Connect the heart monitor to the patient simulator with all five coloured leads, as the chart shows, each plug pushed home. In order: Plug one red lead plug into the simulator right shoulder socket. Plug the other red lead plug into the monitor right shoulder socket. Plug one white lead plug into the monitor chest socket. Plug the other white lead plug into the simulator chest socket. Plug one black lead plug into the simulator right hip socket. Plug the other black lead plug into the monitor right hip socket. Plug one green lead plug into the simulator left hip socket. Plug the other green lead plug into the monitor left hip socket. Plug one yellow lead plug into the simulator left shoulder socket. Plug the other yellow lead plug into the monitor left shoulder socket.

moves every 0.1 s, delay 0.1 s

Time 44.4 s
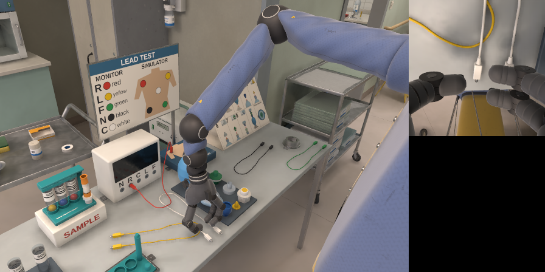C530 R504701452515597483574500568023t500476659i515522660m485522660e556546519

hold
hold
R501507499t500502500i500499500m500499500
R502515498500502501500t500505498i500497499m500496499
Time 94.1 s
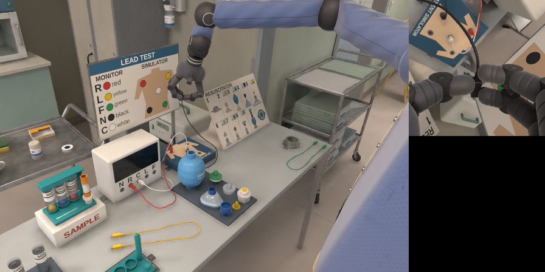C530 R476630558474593525404472502003t500486659i515510661m485513661e608539542

R455506456500490499500t500518488i500485491m500483490e457504486
R455507456500490499500e456503484
R456507457501490499500e455505482
R458511456501490498500e455509480
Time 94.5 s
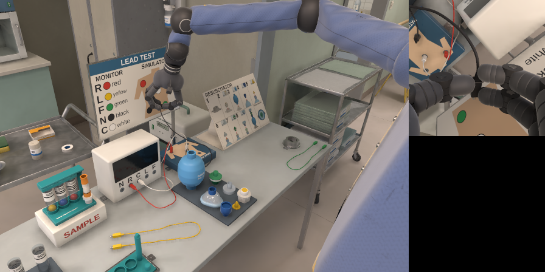C530 R453634537472594522404475486003t500486659i515510661m485513662e583540534

R461515455501490498500e455509478
R467521452501489497500e457509477
R474526451502488496500
R483531451502488496500
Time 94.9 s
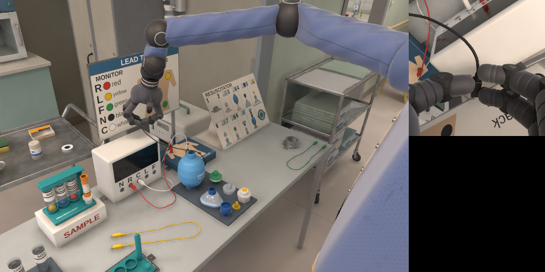C530 R439642521474595519406479473003t500486659i515510661m485513662e569543527

R492536451502488495500
R502540454502488495500
R508543456502489494500
R512544458502489494500e482519487
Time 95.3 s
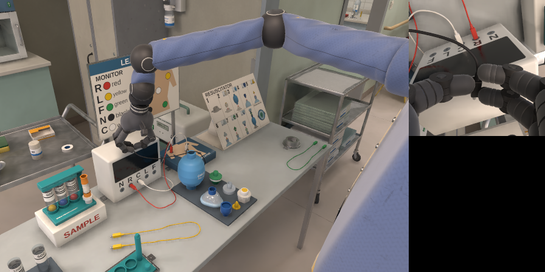C530 R437661499479596517412489454003t500486659i515510661m485513662e555552518

R512545459502488494500
R507548467502486494500
R500553476502485495500
R491553491503485497500
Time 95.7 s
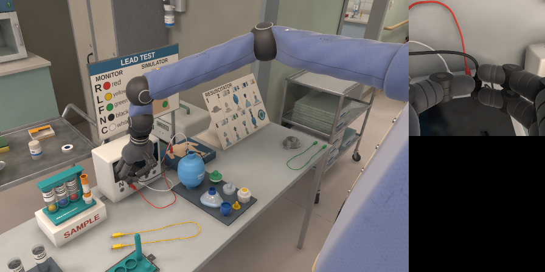C530 R440680485483597516421497439003t500486659i515510661m485513662e549559514

R484549504503485499500
R483536510502488500500
R487524510502491501500
R493510506
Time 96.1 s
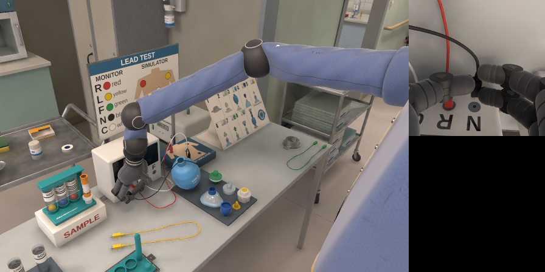C530 R434699487483597516434501424003t500486659i515510661m485513662e543571507

R498502502
hold
hold
hold
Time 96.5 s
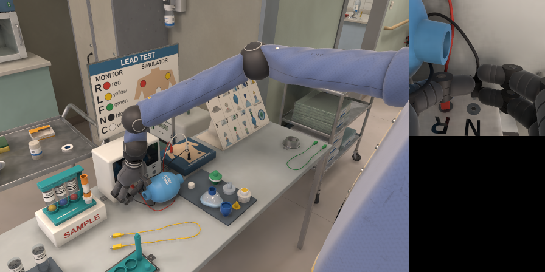C530 R433701488482597517436501423003t500486659i515510661m485513662e542572507

hold
R501498499
hold
R501499499
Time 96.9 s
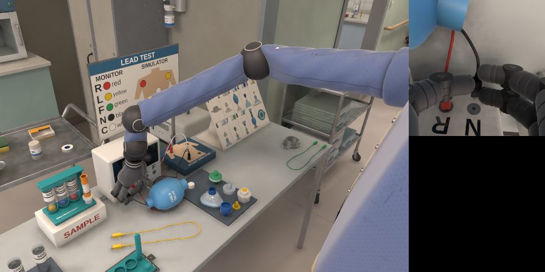C530 R433701488482597517436501423003t500486659i515510661m485513662e542572507

hold
hold
hold
hold
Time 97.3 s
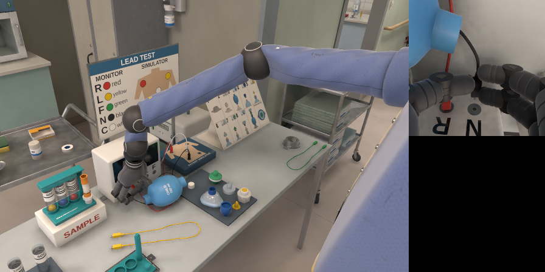C530 R433701489481597517436501423003t500486659i515510661m485513662e543573507

hold
hold
hold
hold
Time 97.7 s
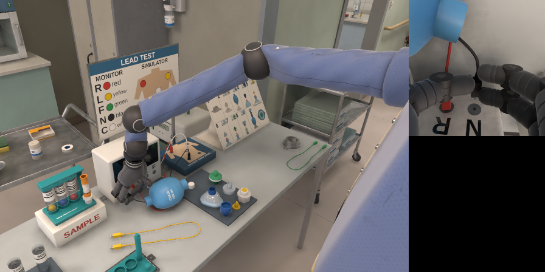C530 R433701488481597517436501423003t500486659i515510661m485513662e543573507

hold
hold
hold
R500498499500500499500
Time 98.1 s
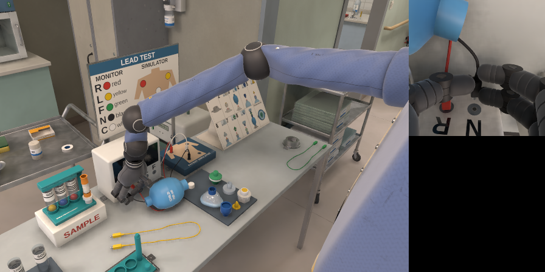C530 R433701489481597517436501423003t500486659i515510661m485513662e543573507

R499497500
R497496500
R496496501
R496496501
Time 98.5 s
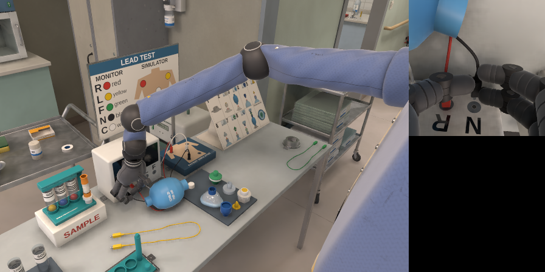C530 R432700489482597516436501423003t500486659i515510661m485513662e542572506

R496497502
R496498502500499500500
R497499501
R497499501
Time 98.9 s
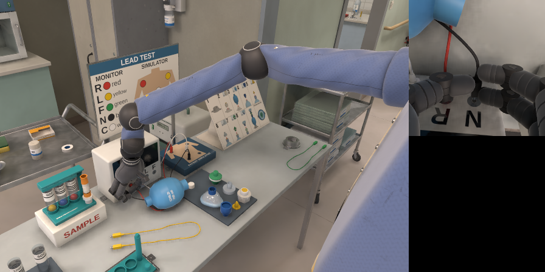C530 R431700490482597516437501423003t500486659i515510661m485513662e541572506

R496498502
R496498502
R496498503
R495498503
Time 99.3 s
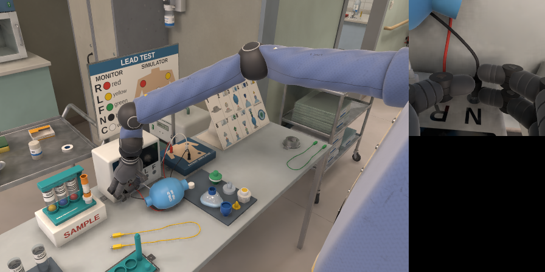C530 R429700491482597516437501422003t500486659i515510661m485513662e540572505

R495499504
R494499505
R493498506
R494499505
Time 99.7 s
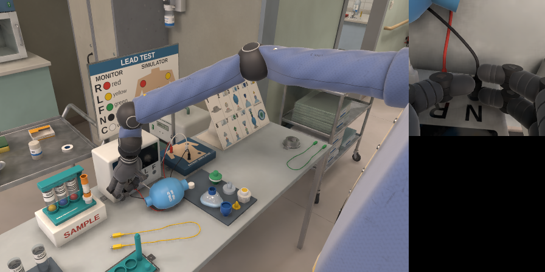C530 R428700492482597516437501422003t500486659i515510661m485513662e540573504

R495498504
R500499499
R500498499
hold
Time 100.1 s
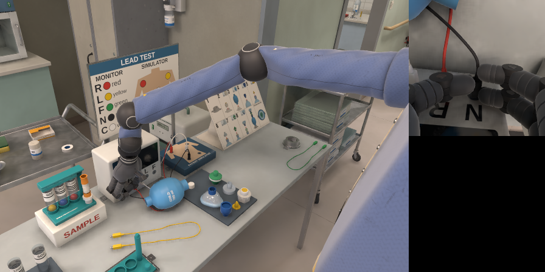C530 R428700492482597516437501423002t500486659i515510661m485513661e540573504

hold
hold
hold
R500498499
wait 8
Rt500514491i500489493m500487492
Rt500503496i500500496m500497495
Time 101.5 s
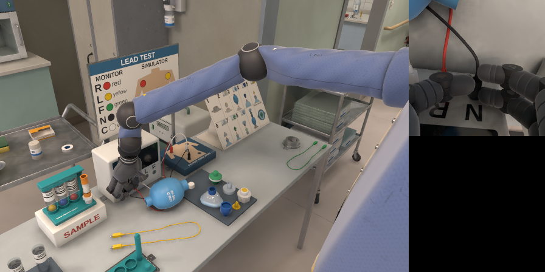C530 R428700492482597516437501423002t500486659i515510661m485513662e540573504

Rt500494499i500509499m500505498
Rt500492500i500511499m500507499
Rt500491502m500508500
R501499498t500496501m500504501
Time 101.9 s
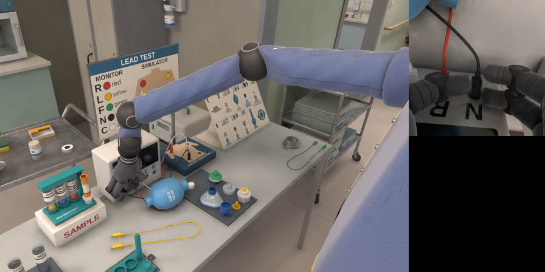C530 R428699493482597516437501423017t500479659i515519660m485519660e540572504

Rt500499500i500501500
hold
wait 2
R505486495500499500500
R510472492501497500500t500496500i500504500m500504499
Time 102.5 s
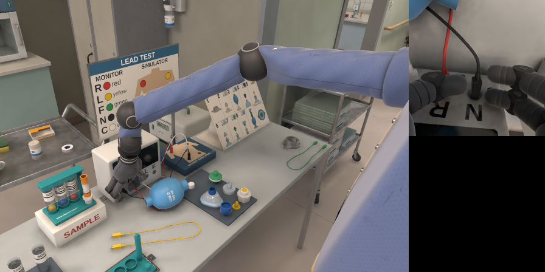C530 R428699492482597516437501423020t500478658i515520660m485520660e540573504

R515460491502491500500t500488500i500512500m500512499
R519455489503484499500t500484506i500520510m500520510e513466516
R521452491504480498500t500480515i500523517m500523517
R522453491505478496500t500476516i500527515m500527515
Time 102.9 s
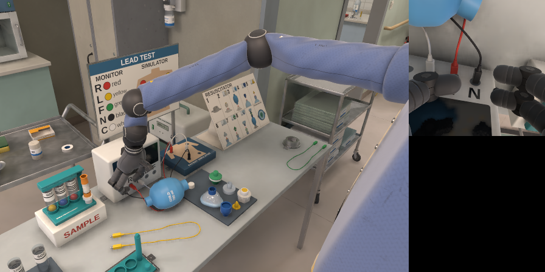C530 R434685489480597517448504415041t500468660i515531663m485531662e546561511

R523457490506476493500t500474511i500526508m500526508
R524462489507474490500t500473504i500525502m500525502e498460496
R523472489508475486500t500475501i500522501m500522501
R521481489508477483500i500514500m500514500e478470476
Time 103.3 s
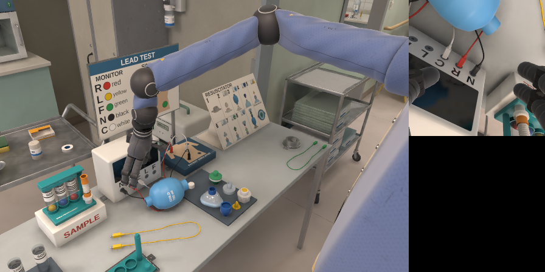C530 R444667485482597518481515403106t500436677i515565678m485565678e550544514

R520491489508479479500e467467462
R518496489507480477500e460464450
R516500490506480477500e459470445
R514502492505480477500e463486449
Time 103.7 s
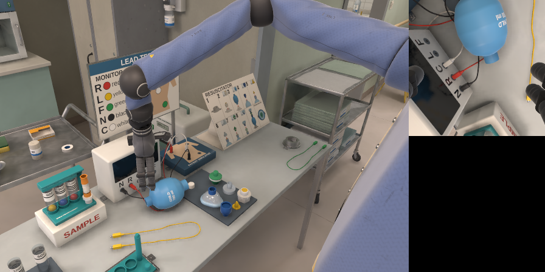C530 R454662482502597526519525405135t500420677i515578678m485578678e538528500

R510504494503482480500e468501458
R506506496501484484500
R502504498501490490500
hold
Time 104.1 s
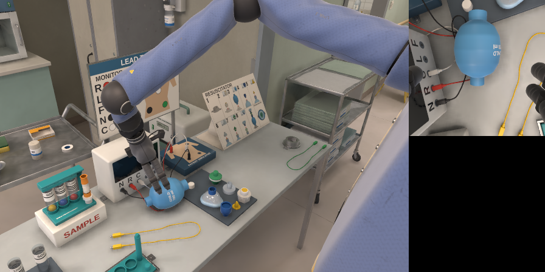C530 R459664480522592533553518417136t500420677i515578678m485578678e525525482

hold
R501499499
hold
hold
hold
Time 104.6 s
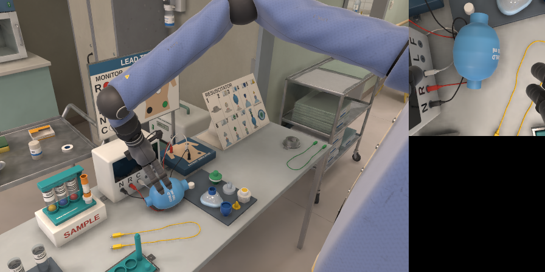C530 R459665480523591534554517417136t500420677i515578678m485578678e524525482

R501500499
hold
hold
hold
R502508502500500499500t500504500i500499500m500499500
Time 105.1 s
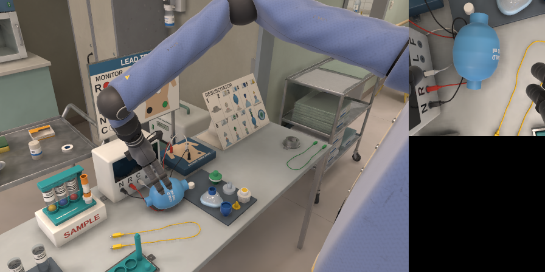C530 R459665480523591534554517417136t500420677i515578678m485578678e524525482

R504518506501501498500t500510501i500494501m500494501
R505525509502501498500t500504500i500498500m500498500
R506527510502501498500t500508501i500493501m500494501
R507529510502501497500t500499500i500499500m500499500
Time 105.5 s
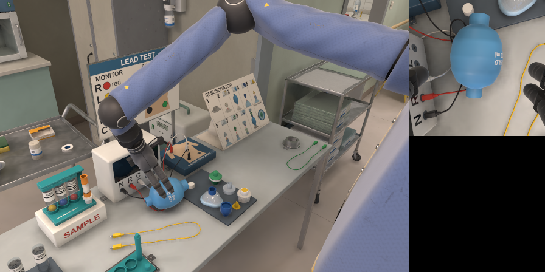C530 R460673483526590535553517417126t500426677i515575679m485575679e522531481

R507529510502501497500t500496499i500501499m500501499
R506529510503501498500i500503499e493525493
R506528511503501498500
R506525510t500499500m500501500
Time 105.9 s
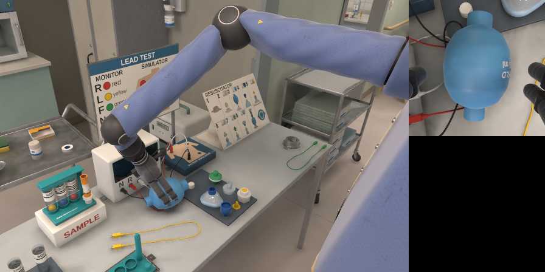C530 R463687488530588537552517416129t500424676i515575678m485575678e520542480

R507523508501500499500
R507518507
R505512504
R503505502
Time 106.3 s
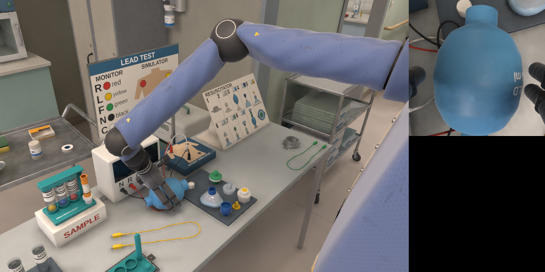C530 R466696492532587538552517416130t500423676i515575678m485576678e519550479

hold
hold
Rt500505500i500495500m500496500
Rt500513500i500488500m500488500
Ri500488500m500488500
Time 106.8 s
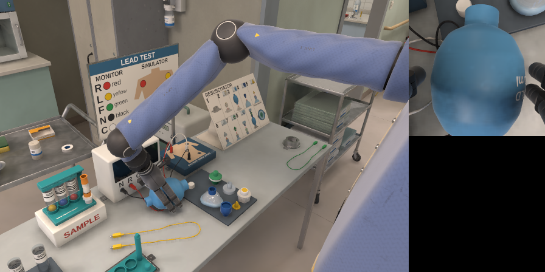C530 R467697492532587538552517417124t500426677i515572678m485573678e519551480

Rt500508500i500495500m500490500
Rt500504500i500495500
Rt500497501i500495501
Rt500509502i500487501m500488501
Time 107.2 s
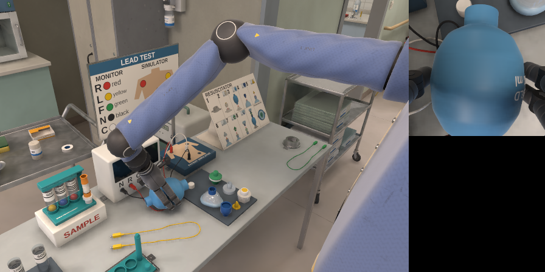C530 R467697492532587538552517417106t500435677i515564678m485564678e519551480

Rt500522501i500480500m500480500
Rt500526500i500480500m500481500
Rt500526498i500478498m500479498
Rt500521499i500482499m500483499
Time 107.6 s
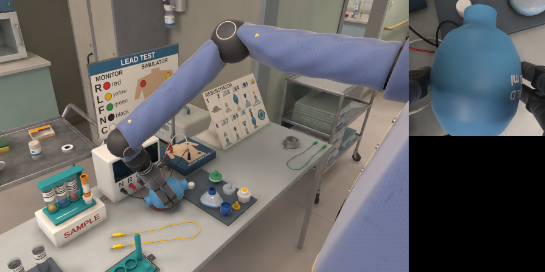C530 R467697492532587538552517417100t500436678i515559679m485559678e519551480

Rt500514499i500486499m500487499
Rt500508500i500491500m500492500
Rt500504500i500494500m500496500
Rt500501500i500497500m500498501
Rt500499500i500498500m500500501
Rt500498500i500499500
R500498499t500502500i500495500m500496500
